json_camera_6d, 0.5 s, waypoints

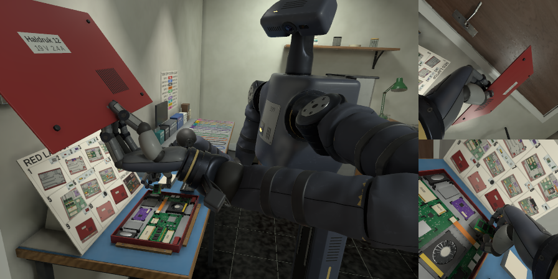R -194 185 955, -5 96 29, -99 -1 -16, 15, tips 17 26 107, 17 66 108, 6 45 63, -10 42 56, -22 41 51. L -149 -44 394, -47 -87 -17, 88 -46 -8, 0, tips 15 -41 124, 20 -54 125, 2 -51 125, -12 -48 118, -28 -53 108. Base. Camera 522, 4 -96 -29
{"right": {"position": [-0.194, 0.185, 0.955], "rotation": [0.148, 0.290, -0.946, -0.988, -0.005, -0.156], "gripper": 0.015, "thumb": [0.017, 0.026, 0.107], "index": [0.017, 0.066, 0.108], "middle": [0.006, 0.045, 0.063], "ring": [-0.010, 0.042, 0.056], "little": [-0.022, 0.041, 0.051]}, "left": {"position": [-0.149, -0.044, 0.394], "rotation": [0.012, 0.190, -0.982, 0.884, -0.461, -0.079], "gripper": 0.000, "thumb": [0.015, -0.041, 0.124], "index": [0.020, -0.054, 0.125], "middle": [0.002, -0.051, 0.125], "ring": [-0.012, -0.048, 0.118], "little": [-0.028, -0.053, 0.108]}, "base": [0.000, 0.000, 0.000]}

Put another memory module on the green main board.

{"right": {"position": [-0.188, 0.228, 0.839], "rotation": [-0.048, 0.279, -0.959, -0.998, -0.056, 0.034], "gripper": 0.000, "thumb": [0.017, 0.029, 0.105], "index": [0.018, 0.060, 0.106], "middle": [0.006, 0.045, 0.063], "ring": [-0.010, 0.042, 0.056], "little": [-0.021, 0.040, 0.052]}, "left": {"position": [-0.148, -0.044, 0.394], "rotation": [0.011, 0.189, -0.982, 0.885, -0.459, -0.078], "gripper": 0.000, "thumb": [0.019, -0.079, 0.101], "index": [0.019, -0.031, 0.114], "middle": [0.005, -0.039, 0.119], "ring": [-0.011, -0.047, 0.117], "little": [-0.027, -0.053, 0.108]}, "base": [0.000, 0.000, 0.000]}
